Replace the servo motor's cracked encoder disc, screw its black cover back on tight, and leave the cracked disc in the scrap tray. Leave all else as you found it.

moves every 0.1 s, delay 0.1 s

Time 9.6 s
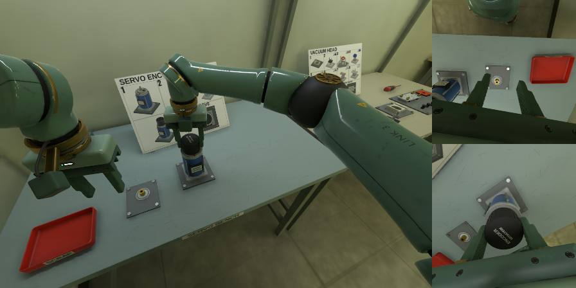C544 R479591345501600500599499517057e544537316 L442579295499600500402499481048e378528262

R499501501499438503500
R499500501498438503500
R499500501498438502500
R499500501498437502500
R499500500498437502500
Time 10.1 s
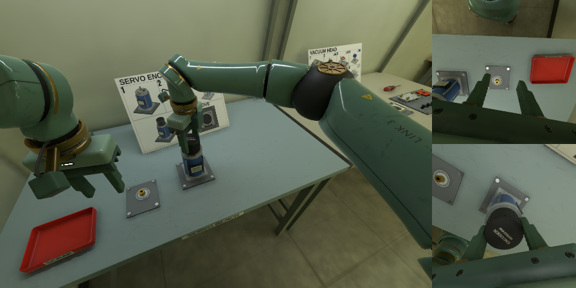C544 R479592345501600501528498596057e544533315 L442579295499600500402499481048e378528262

R499500500497438502500
R499500500497438502500
R499500500497438501500e499499499
R499500500498438501500
R499500500498438501500
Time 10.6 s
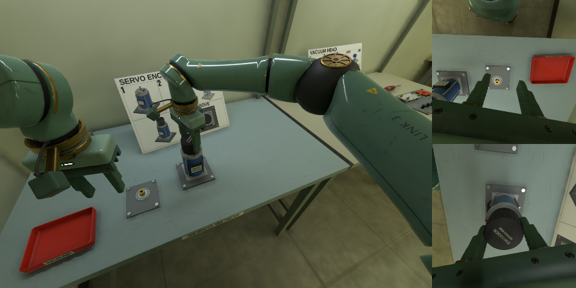C544 R479591345500600501426499567057e544530315 L442579295499600500402499481048e378528262

R500500500499437501500
R500500500499441501500
R499500500499462501500
hold
R499500500500498501500
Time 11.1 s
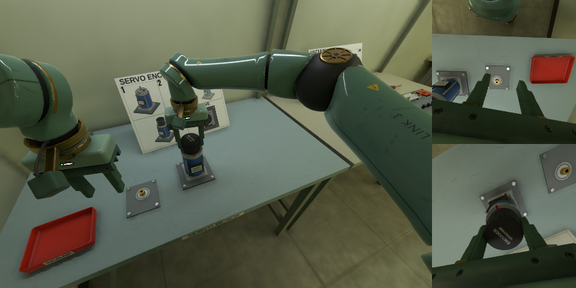C544 R479591345501600500403501475057e543528315 L442579295499600500402499481048e378528261

hold
hold
R500500500500508500515
R500501500500518500512
R500501499500536500500
R500499499500552500500
